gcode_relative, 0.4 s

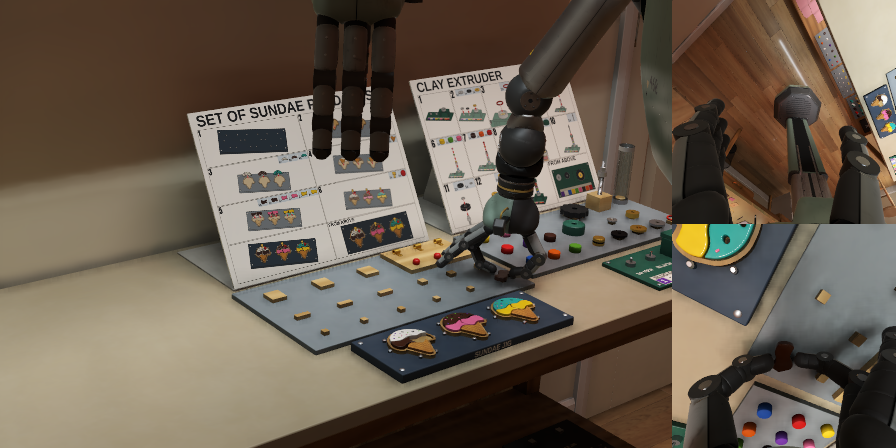R 200 -621 20, 5 0 -100, 96 -27 5, 21, tips 0 -20 129, 23 102 129, 0 19 130, -23 103 129. L 449 185 507, 0 0 -100, 0 -100 0, 126, tips 0 76 145, 23 -74 147, 0 -74 147, -23 -74 147. Base. Camera 434 1120 765, 3 -93 -36, -100 -4 4

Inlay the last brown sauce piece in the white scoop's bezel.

T1 G91 G1 X0.0 Y0.0 Z0.0 A0.0 B0.0 C0.0 S7.5
T1 M100 (thumb) 0.0 4.3 0.0
T1 M100 (middle) 0.0 -7.3 0.1
